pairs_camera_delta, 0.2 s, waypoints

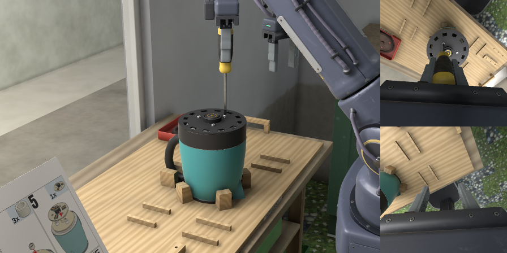R 235 -158 1437, 2 93 37, 80 -23 55, 56. L 75 -157 1222, 1 93 38, 1 38 -93, 29. Base. Camera 652, -2 -93 -38

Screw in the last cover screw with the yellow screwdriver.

R: position x=+0 y=+0 z=+0 | L: position x=-1 y=+5 z=+2 rotation rx=-0.1 ry=+0.4 rz=+0.2 grip=-29 | base forward=+0 left=+0 turn_left=+0.0
